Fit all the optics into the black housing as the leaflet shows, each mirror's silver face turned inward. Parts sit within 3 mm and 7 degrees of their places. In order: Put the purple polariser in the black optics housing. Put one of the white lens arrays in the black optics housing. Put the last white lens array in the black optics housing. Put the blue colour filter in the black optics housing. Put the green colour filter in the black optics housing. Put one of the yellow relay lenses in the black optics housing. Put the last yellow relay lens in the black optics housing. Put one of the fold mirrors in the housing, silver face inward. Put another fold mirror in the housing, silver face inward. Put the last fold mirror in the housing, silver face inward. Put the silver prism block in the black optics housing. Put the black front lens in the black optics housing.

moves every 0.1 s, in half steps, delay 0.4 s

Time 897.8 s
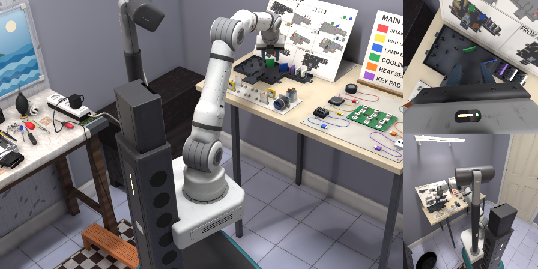C534 R551770770508590542598501479044e500688669

R489508395498538500500
R491516406498534500500
R494520427498526501500
R496518456498516501500
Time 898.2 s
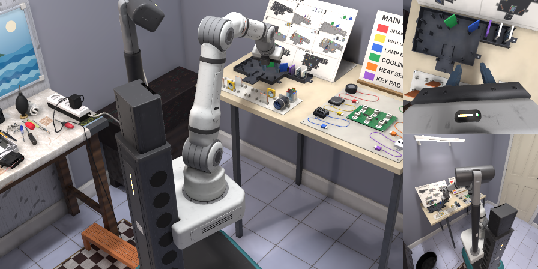C534 R549770748519590539589501454044e492682655

R498512481498508500500
R499508496
hold
R498502501
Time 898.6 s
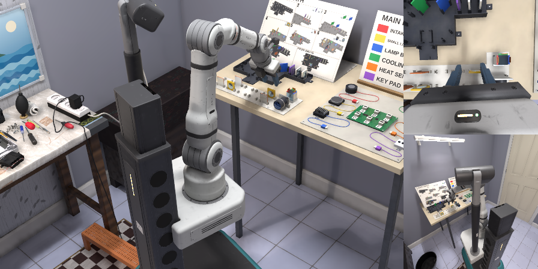C534 R547773727528590533574502433044e484678641

hold
R498506501
R499516504
R499524504
R499528504
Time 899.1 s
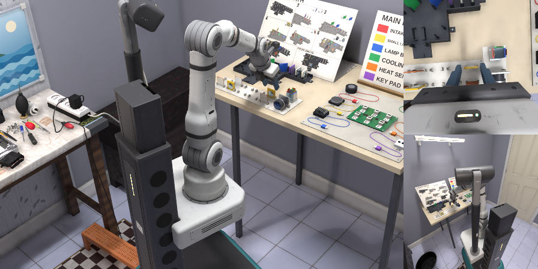C534 R547774725529590532573501431044e484678640

R498526501
R498518501
R498510501
hold
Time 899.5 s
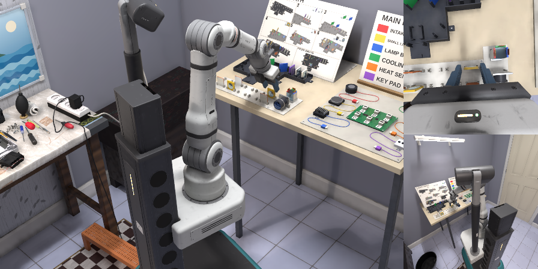C534 R547777725529590532573501431044e485679641

R500504502500500500486
hold
hold
hold
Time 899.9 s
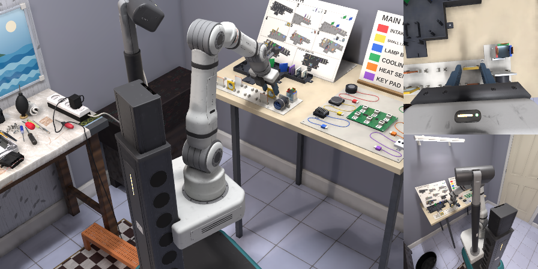C534 R547780725529590532573501431044e486679643

hold
hold
R497500503500500500494
R497494503
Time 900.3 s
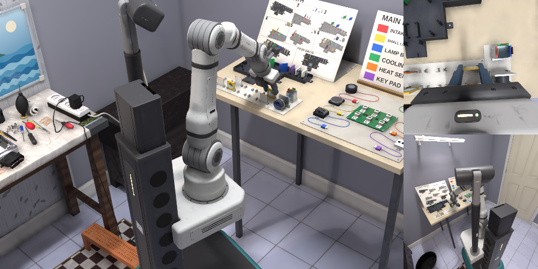C534 R547780725529590532573501431035e486679643

R498478501
R500456502
R498442510500496500500
R496448526498486500500
R497462547498472500500
R496482571500456500500
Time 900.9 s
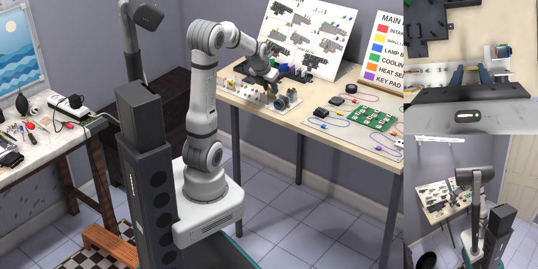C534 R547778725529590532573501431035e485679642

R494496587500446500500
R494502597500440500500
R494504599502438500500
R494504599502438500500
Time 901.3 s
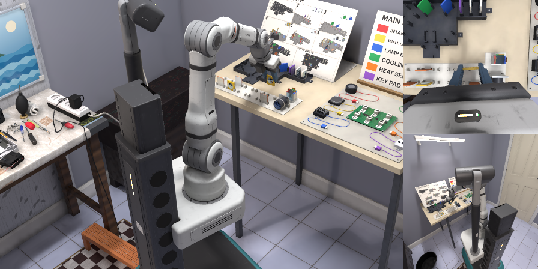C534 R546767730525591534580500439035e484678641

R494504599502438500500
R494504599500438500500
R496504598500438500500
R494504597502438500500
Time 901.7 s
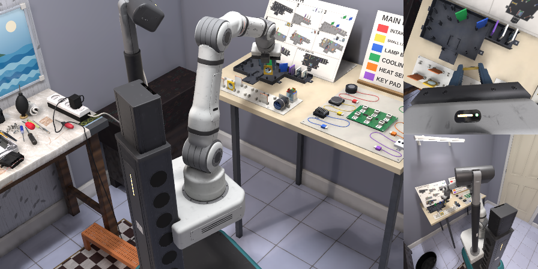C534 R546766750509591541598500478035e493682655

R494508597502440500500
R494516597502440500500
R494528587502446500500
R497540565502460500500
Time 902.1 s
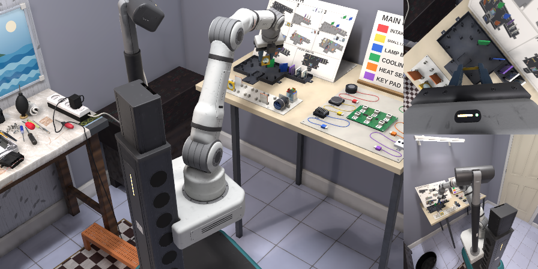C534 R545766774487591540595500530035e506695678

R497540540502474499500
R497528522
R498516508500498500500
hold
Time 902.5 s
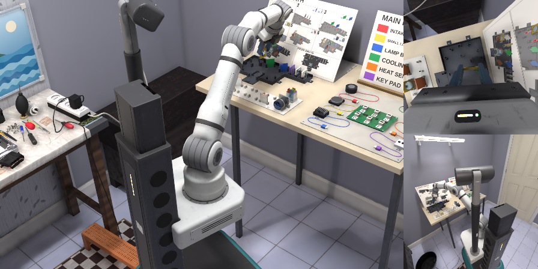C534 R544769791473591532577500564035e513710694

hold
hold
hold
R500504502
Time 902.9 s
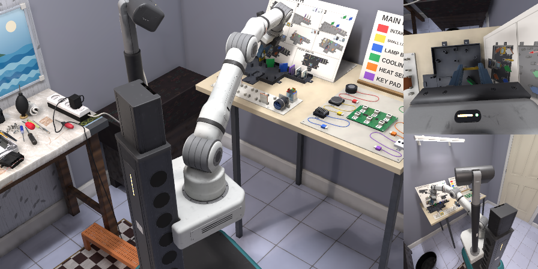C534 R544774796469590530569500572035e516718700

R500508502
R500512502
R500512502
R500512502
R498516501
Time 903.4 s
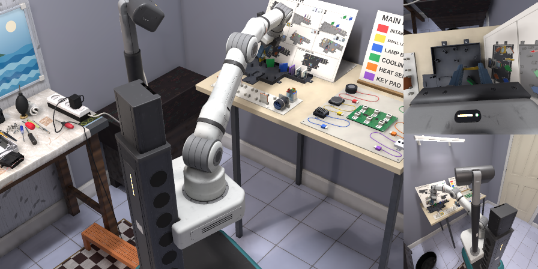C534 R544775796469590530569500572035e516718700

R498516501
R498514501
R498514501
R498514501
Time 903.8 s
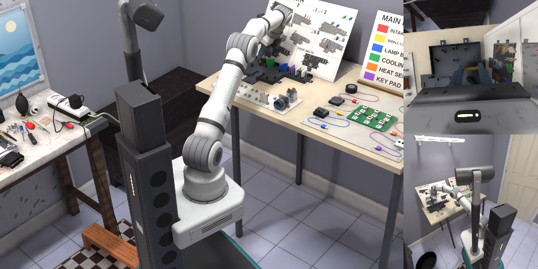C534 R544777796469590530569500572035e516718700

hold
hold
R500502502
hold
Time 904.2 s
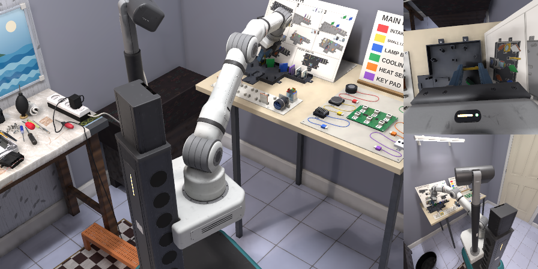C534 R544780796469590530569499572035e516718700

hold
hold
R500502502500500500510
R500502502500500500509
hold
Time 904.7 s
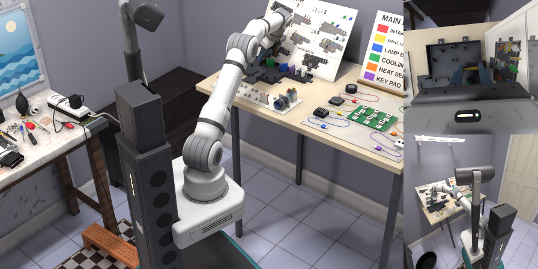C534 R544780796469590530569500572035e516719700

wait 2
R498498501
R498490501
R498474501
R498458501
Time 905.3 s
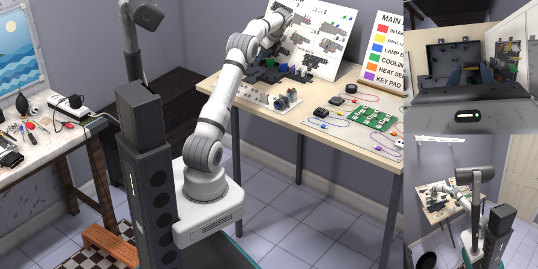C534 R544780796469590530569500572044e516719700

R492460492498510500500
R482474479498520500500
R470488462500536500500
R461498446500550500500
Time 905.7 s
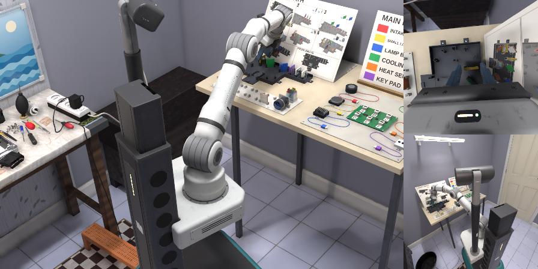C534 R544775796469590530569500572044e516718700

R454500434500558500500
R452500431500560500500
R451502429498560500500
R451502429498560500500
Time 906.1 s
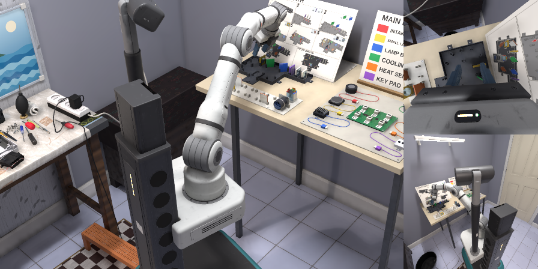C534 R539770790475590535582500557044e511708693

R450502431498562500500
R450502431498562500500
R450502433500562500500
R450502433500562500500
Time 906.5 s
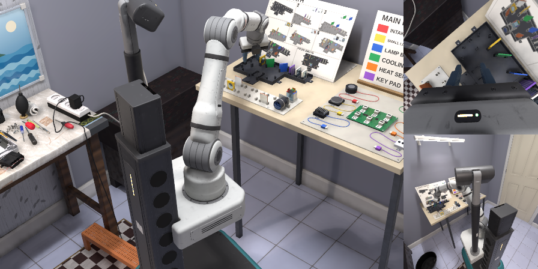C534 R529770775493590543599500515044e498690674

R452504433500562502500
R453506436500560502500
R463512448498548500500
R474520463498534500500
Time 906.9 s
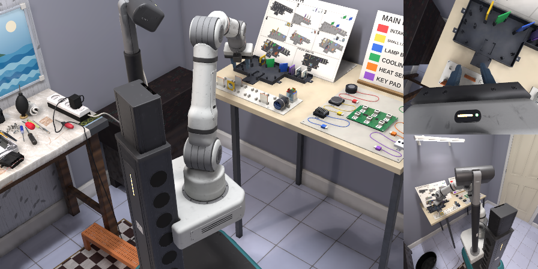C534 R517770758515590541593500464044e484681655

R486522482500520502500
R494516492
R496510499
R498506501
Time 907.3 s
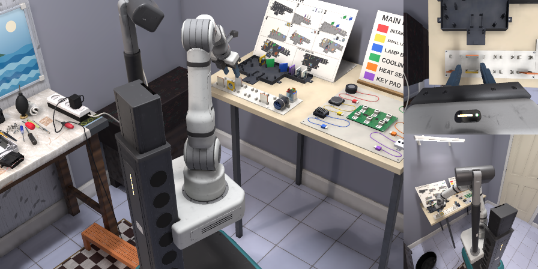C534 R509772747528590534577501436044e480679648

hold
hold
R500514502
R500524502
